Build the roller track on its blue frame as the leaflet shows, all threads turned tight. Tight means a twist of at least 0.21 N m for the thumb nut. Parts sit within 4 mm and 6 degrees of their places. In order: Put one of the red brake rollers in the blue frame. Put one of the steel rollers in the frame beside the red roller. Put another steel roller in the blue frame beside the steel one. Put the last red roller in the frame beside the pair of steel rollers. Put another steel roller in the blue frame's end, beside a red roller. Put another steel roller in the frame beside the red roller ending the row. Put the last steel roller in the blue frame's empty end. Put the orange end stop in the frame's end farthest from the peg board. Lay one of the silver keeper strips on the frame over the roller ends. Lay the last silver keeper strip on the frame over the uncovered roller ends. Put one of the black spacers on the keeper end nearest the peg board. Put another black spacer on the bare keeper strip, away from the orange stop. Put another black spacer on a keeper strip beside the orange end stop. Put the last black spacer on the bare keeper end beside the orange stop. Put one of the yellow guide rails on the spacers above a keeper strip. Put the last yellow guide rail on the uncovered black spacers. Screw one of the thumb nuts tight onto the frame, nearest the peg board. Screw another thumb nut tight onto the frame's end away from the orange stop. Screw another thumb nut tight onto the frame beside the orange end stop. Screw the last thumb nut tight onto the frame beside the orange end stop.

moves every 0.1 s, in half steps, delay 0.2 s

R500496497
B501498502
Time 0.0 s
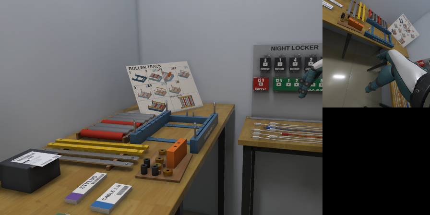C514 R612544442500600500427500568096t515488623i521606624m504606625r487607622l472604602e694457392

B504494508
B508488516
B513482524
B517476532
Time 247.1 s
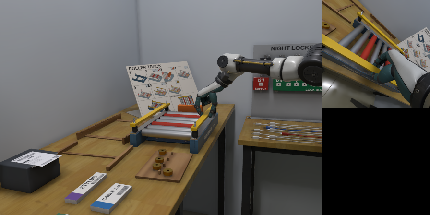C514 R542574523498600502408498540016t515531624i523562625m506562625r490543556l478542551e611521448

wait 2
Rt503523492i499488496m499490496
Rt501508498i500496499m500496499
Rt500499500i500501500m500501500
Rt500497500i499503500m500503500
Rt500496500i499505500m500505500
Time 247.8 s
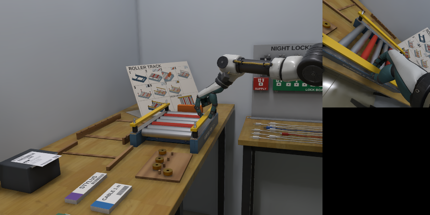C514 R542575522498600501408498539018t515530625i524562625m506562626r490543556l478542551e610521448

Rt500494500i500508500m500507500r500498504l500499502
Rt500496500i501505500m500505500r500499504l501498505
Ri501502500r500498507l500499504
R500492497
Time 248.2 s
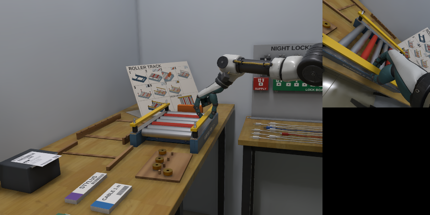C514 R542575522498600501408498539030t515524625i523569625m506569626r490542558l478541552e610521448

R499472496t500501500r500500503l500500502
R492452488500496500500m500499500r500500502
R470444465500484500500r500500502
R445454439500470500500r500500502l501500502
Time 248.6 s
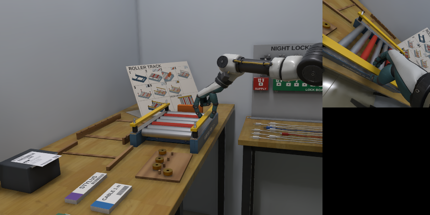C514 R541573522498600501408498539031t515524624i524570625m506570626r490541563l478540557e611521448

R427472417500460500500r500500502
R424486410500456500500
R426496403499456498500l500499501
R430494399499454498500
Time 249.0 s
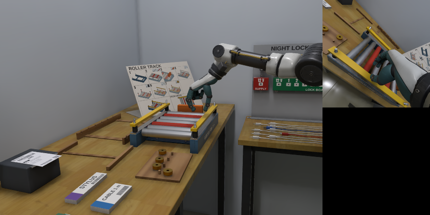C514 R532565512498600501402498522030t515524624i524570625m506569626r490541566l479540558e607521446

R439496394500456500500
R445494392500456500500
R451498390499458498500
R452496388499458498500
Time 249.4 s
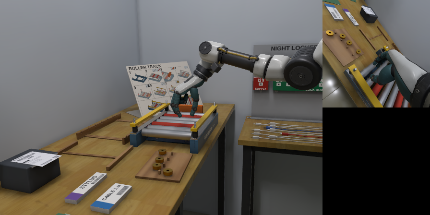C514 R516565490498600501401498486030t515524624i524570625m506569626r490540566l478539559e595524438

R458496386500458500500
R463494385500458500500
R470496384500460500500
R473498381500460500500
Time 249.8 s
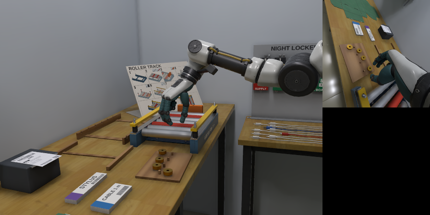C514 R507565470499600500408499461030t515524624i524570625m506569626r490540566l478539559e589526431

R479506382499462498500
R483516391499464498500
R490540420500474500500
R493562446500484500500
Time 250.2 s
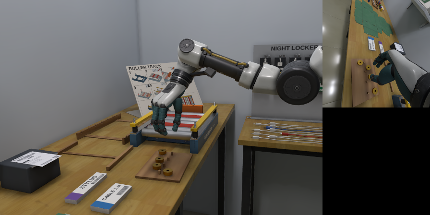C514 R501566444499600500424500435030t515524624i524570625m506569626r490540566l478539559e581530417

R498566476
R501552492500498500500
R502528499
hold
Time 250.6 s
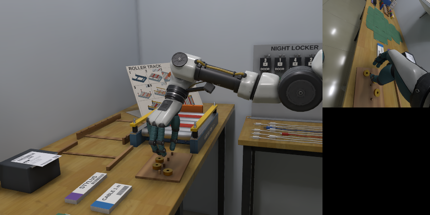C514 R499577434500600500432500427030t515524624i524570625m506569626r490540566l478539559e580532412

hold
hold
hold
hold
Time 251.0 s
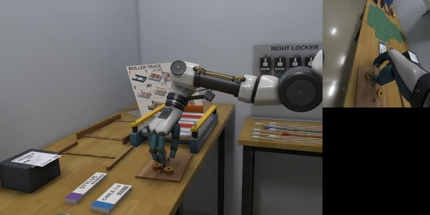C514 R499581435500600500432500427030t515524624i524570625m506569626r490540566l478539559e580532412

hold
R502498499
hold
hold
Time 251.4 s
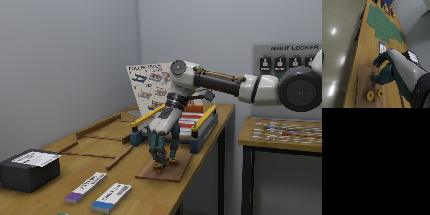C514 R499581435500600500432500427030t515524624i524570625m506569626r490540566l478539559e580532412

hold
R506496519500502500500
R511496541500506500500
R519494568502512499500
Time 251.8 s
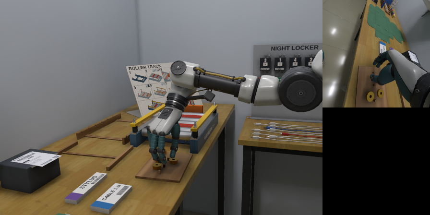C514 R499581435500600500432500427030t515524624i524570625m506569626r490540566l478539559e580532412

R523496577502514499500
R522496573500514500500
R517496554500510500500
R510496528
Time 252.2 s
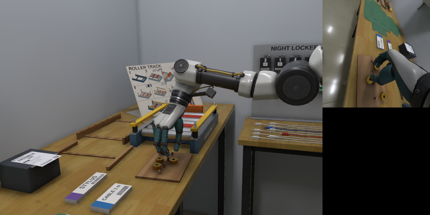C514 R503581449500600500426500433030t515524624i524570625m506569626r490540566l478539559e581529419

R504496507501502502500
R500496497
hold
hold
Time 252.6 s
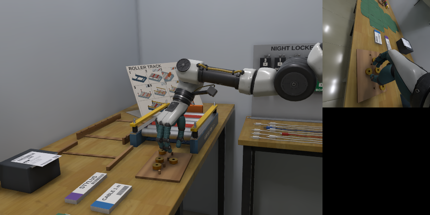C514 R504581455500600500424500435030t515524624i524570625m506569626r490540566l478539559e583527423

R502510499t500497500i500503500m500503500
R502524496
R502538496i500502500
R502542496
R500534497
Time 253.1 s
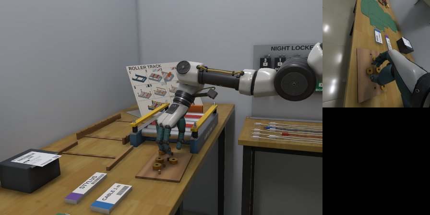C514 R504584455500600500424500436034t514522625i524572625m506571626r490540566l478539559e582527423

R502520496
R500506497
hold
hold
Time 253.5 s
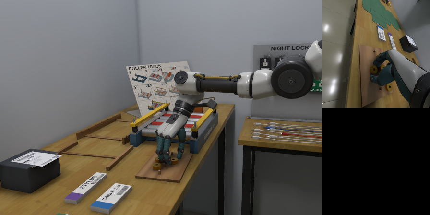C514 R504591455500600500424500435036t514521624i524572625m506572626r490540566l478539559e580526423

hold
Rt501512500i500488500m500488500
Rt501506499i500497500m500497499r500500499
Rt500504500i500496500m500496500r500499500
Rt500503499i499497499m500497499
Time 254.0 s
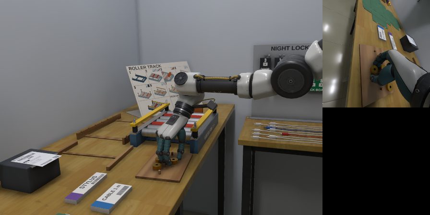C514 R504592454500600500424500435031t515524625i524570626m506570626r490540566l478539559e580525423

Rt501511497i499492498m500492498r500500498l501500498
Rt502519494i499489497m499490496r500500497
Rt502521493i499488497m499490496r500500497l501501497
Rr500500497
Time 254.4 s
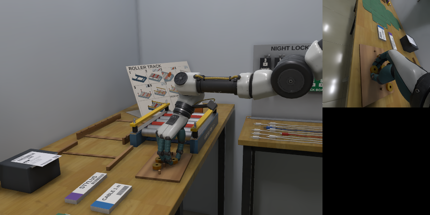C514 R504592454500600500424500435020t515529624i524565625m506563625r490540565l479539558e580525423

R503488497m500492497r500500497l501501498
R503478497r500500497l500500498
R503472497t501513496i498492497m500495498r500500497l500500498
R502472496l500500498
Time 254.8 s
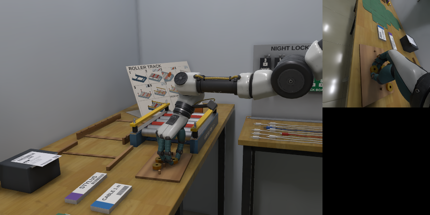C514 R504591454500600500424500435018t515530624i525564626m506562625r490540562l479540556e580526423

R500476497r500501497l500501498
Ri499492498l500501498
R502492499
hold
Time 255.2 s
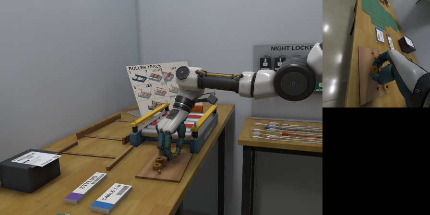C514 R504586454500600500424500435019t515530624i524565625m506563625r490540558l478541553e582527423

Rr500501499l500501499
R502492496
R500474497
R500450497t500513496r499501499
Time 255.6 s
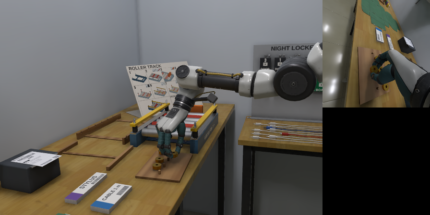C514 R504586455500600500424500435019t515530624i524565625m506563625r490541557l478541552e582527423

R502426499
R504412499
R513408512499504498500
R526420531499506498500t501515496i498491498m500494498r500501500
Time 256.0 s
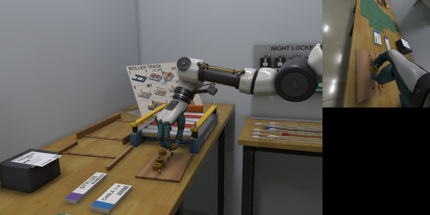C514 R504578454500600500424500435019t515530624i524565625m506563625r490542556l478542551e583528423

R546448558500508500500t502517495i498489497m500493497
R563478580500512500500t502519494i498488496m500492497
R572496591499514498500
R569498588500514500500
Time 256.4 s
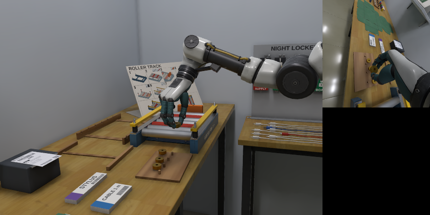C514 R509563461500600500421500438019t515530624i524565626m506563625r490543556l478542551e587527430

R555506568500510500500
R538514544500508500500
R518510521
hold
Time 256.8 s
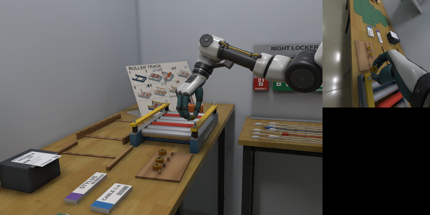C514 R523563478500600500416500446019t515530624i524564625m506562625r490543556l478542551e598524440

hold
hold
hold
hold
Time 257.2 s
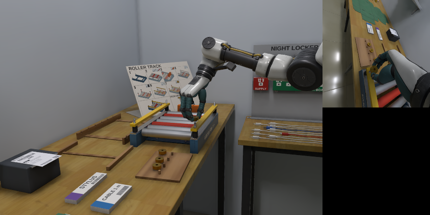C514 R525565482500600500415500447019t515530624i524564625m506562625r490543556l478542551e600524441

R503498500
R504500502
R504502502
R502506499
R502506496
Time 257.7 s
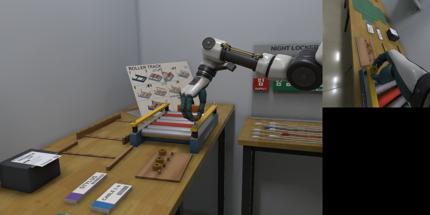C514 R525566482500600500415500447019t515530624i524564625m506562625r490543556l478542551e600523441

R502506496
hold
hold
hold
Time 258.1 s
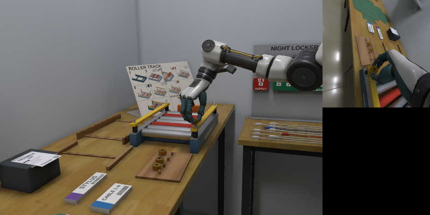C514 R525568482500600500415500447019t515530624i524564625m506562625r490543556l478542551e599524441

R500500497
R500506497
R500510497
R502508499503506500500
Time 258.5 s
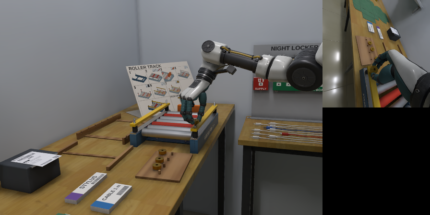C514 R525568482500600500415500447019t515530624i524564625m506562625r490543556l478542551e599524441

R502504499503538500500
R503500497500574500500
R505500496500596500500
R505500496500602500500
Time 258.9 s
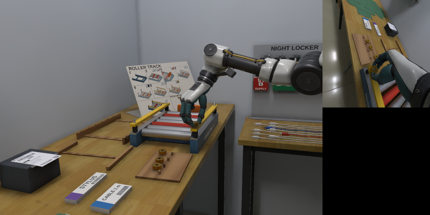C514 R525570482500600501407501462018t515530624i524564625m506562625r490543556l478542551e602526440

R502500496501606502500
R502500496501610502500
R502500496500614500500
R502500496500618500500
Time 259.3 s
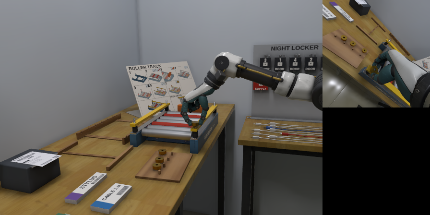C514 R526570482500600500405500532018t514530624i524564625m506562625r490543556l478542551e612537432

R500498494502608499500
R500498494502566499500t504520494
R500498497502526499500
hold
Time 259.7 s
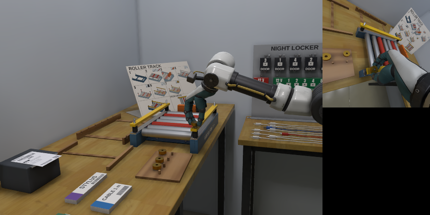C514 R526570482500600500452500588019t513530624i524564625m506563625r490543556l478542551e603543418

hold
Rt503513496i499493498m500495498
Rt500503500i500498500m500499500
Rt500498500i500501500m500502500
Rt500497500i500503500m500504500
Rt500494500i500507500m500508500r500500501l500500501
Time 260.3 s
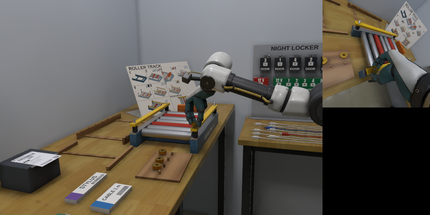C514 R526570482500600500456500590020t514528624i524564625m506563625r490543556l478542551e601543416

Rt501493500i500508500m500508500r500499502l501498503
Rt501495500i500505500r500498506l501497504
Rt501498500r500499504l500499504
R494496500501498502500l500500503
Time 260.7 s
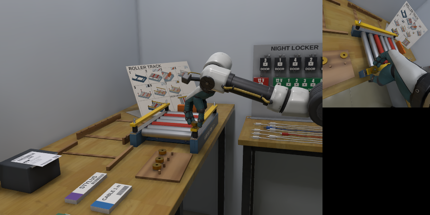C514 R526570482500600500456500590035t515522624i524572625m506571625r490542558l478541553e601543416

R475494511504490502500r500500502l500500503
R458492522505482503500
R461492531505478503500t500501500r500500502
R476494536504478502500r500500502l501500501
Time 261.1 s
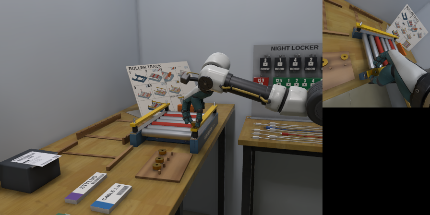C514 R521570484499600502450498587042t515515625i524573625m506572625r490541563l478540558e598541417

R498496541503478500500t498511499r500500502l501500501
R521498537500478500500t494511499l501500501
R539498522500478500500t491509499r500500501
R544498497500478500500t491502499r500499501
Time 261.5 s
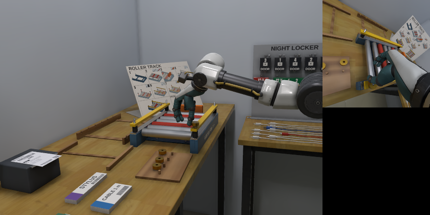C514 R517570490498600503439497579037t522521624i524573625m506573625r490541565l479539559e596538421

R532494470501478502500t498498500
R514494454501478502500t501496500
R490496451500478500500t502496501
R472498461499478498500t502497501
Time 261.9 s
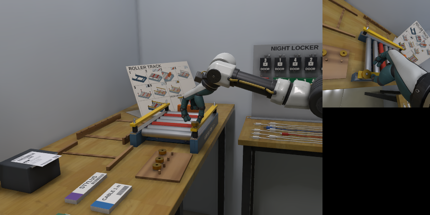C514 R525570489497600503428496569033t513525624i524573625m506573625r490540566l479539559e606540425

R456498479500478500500t504499501
R451498497500478500500t507503500
R459498519498480501500t508510500
R474498535500480503500t505517499
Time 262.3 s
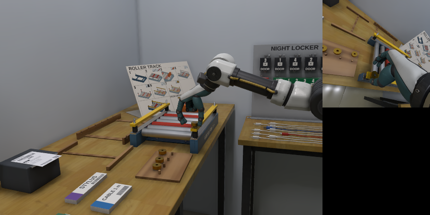C514 R520570483498600502418497557048t511510625i524573625m506573625r490540566l479539559e605541423

R501496541501480502500t498518498
R524496535503478500500t494513498
R541498515502478499500t493505499
R541496486500478500500t496499500
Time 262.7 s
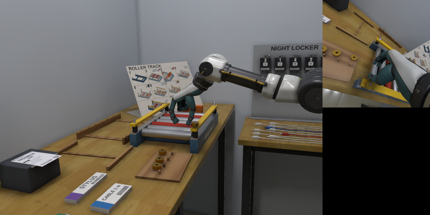C514 R516570488497600502411497545032t520525624i524573625m506573625r490540566l479539559e600536427

R529494463500478500500t497494501
R511496451500478500500t499493501
R488498452500478500500t501493501
R469498461498478501500t505496501
